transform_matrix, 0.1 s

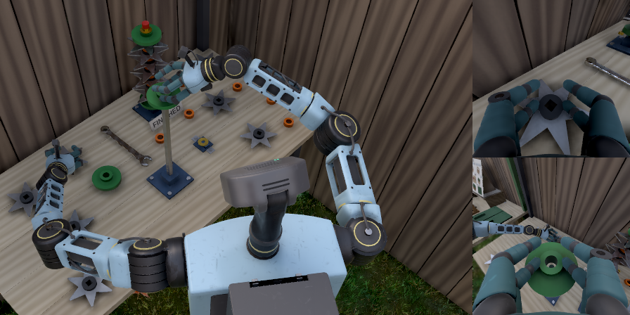R 558 175 425, 20 84 -50, 97 -24 0, 28, tips 19 -22 131, 19 22 131, -19 24 131, -19 -24 131. L 671 497 41, 86 -5 -50, -6 -100 0, 33, tips 19 25 131, 19 -24 131, -19 -27 131, -19 26 131. Base. Camera -456 191 1429, 60 -14 -79, -15 -99 5
right matrix: 0.119 0.972 0.203 0.558 0.487 -0.235 0.841 0.175 0.866 -0.001 -0.501 0.425; gripper: 0.028; thumb: 0.019 -0.022 0.131; index: 0.019 0.022 0.131; middle: -0.019 0.024 0.131; ring: -0.019 -0.024 0.131
left matrix: 0.500 -0.062 0.864 0.671 -0.030 -0.998 -0.055 0.497 0.865 0.002 -0.501 0.041; gripper: 0.033; thumb: 0.019 0.025 0.131; index: 0.019 -0.024 0.131; middle: -0.019 -0.027 0.131; ring: -0.019 0.026 0.131
base: 0.000 0.000 0.000

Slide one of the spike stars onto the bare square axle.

right matrix: 0.119 0.972 0.205 0.558 0.485 -0.237 0.842 0.176 0.866 -0.001 -0.499 0.403; middle: -0.019 0.000 0.122; ring: -0.019 0.001 0.121
left matrix: 0.501 -0.063 0.863 0.671 -0.029 -0.998 -0.056 0.496 0.865 0.003 -0.502 0.041; gripper: 0.000; thumb: 0.019 0.006 0.124; index: 0.019 0.005 0.119; middle: -0.019 0.005 0.118; ring: -0.019 -0.005 0.118
